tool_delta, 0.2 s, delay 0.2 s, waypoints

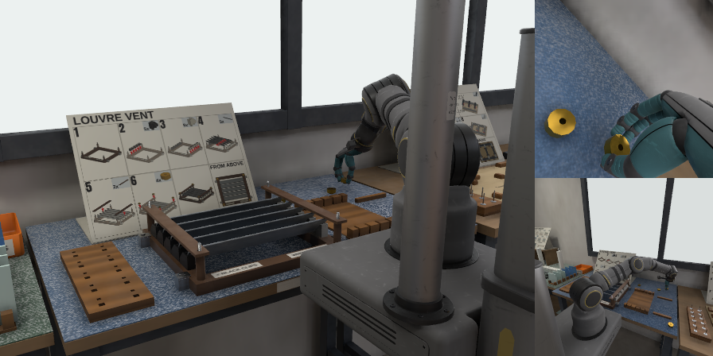R 222 389 1410, -1 100 0, -51 0 86, 19, tips 13 24 104, 20 55 105, 6 57 105. Base. Camera 421, 0 26 96, 100 1 0

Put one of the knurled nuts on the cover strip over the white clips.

R513497446500500499486t499505499i500499500m500495499 B500501500
